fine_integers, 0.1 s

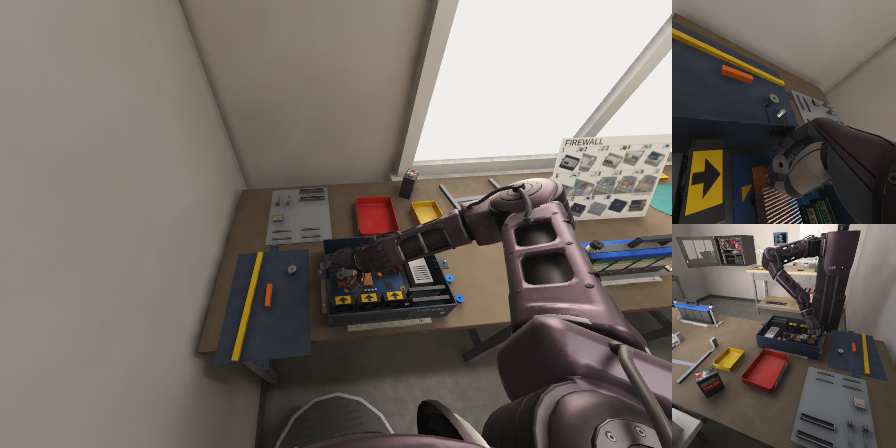R 457 -103 60, 0 0 -100, 78 63 0, 20, tips 13 23 104, 21 55 105, 5 56 105, -8 35 48, -18 35 42. Base. Head -12 48. Camera 128 -19 657, 65 -14 -74, -21 -98 0
45664,-10272,5957,-13471,-28338,-35,1960,1350,2328,10443,2068,5525,10502,540,5572,10514,-841,3509,4753,-1838,3503,4240,0,0,0,-2105,8366

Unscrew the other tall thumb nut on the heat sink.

45659,-10250,5908,-16754,-26543,33,2528,1343,2025,10443,2062,5877,10507,539,5925,10514,-852,3484,4717,-1839,3407,4339,13,-20,1,-2103,8374
